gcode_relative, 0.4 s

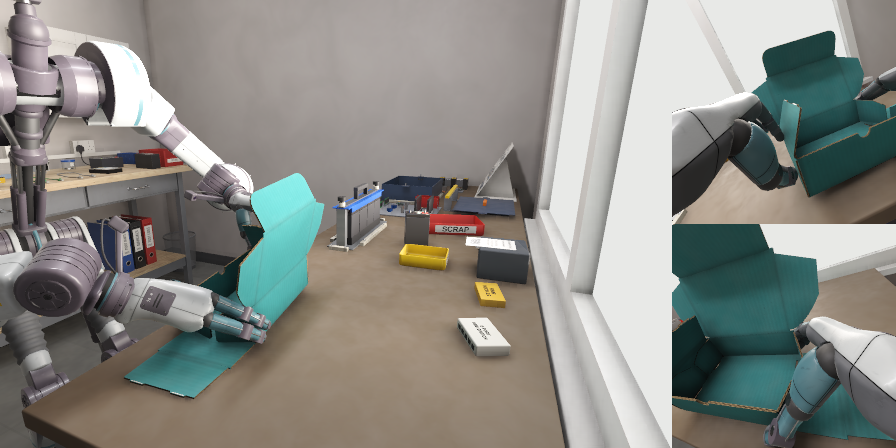R 684 5 32, -16 75 -64, 98 17 -4, 119, tips 16 -22 146, 30 144 143, 8 143 147. L 606 213 86, 51 -16 -85, -86 -10 -49, 32, tips 21 -22 153, 21 -95 155, 9 -55 93. Base. Camera 1187 -389 364, -53 81 -26, 83 55 0

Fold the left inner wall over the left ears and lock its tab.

T1 M100 (thumb) -0.5 0.4 -1.2
T2 G91 G1 X7.5 Y-11.1 Z-0.1 A7.4 B0.6 C-22.1 S31.5
T2 M100 (thumb) 0.3 -0.5 0.0
T2 M100 (index) -0.3 1.1 -0.1
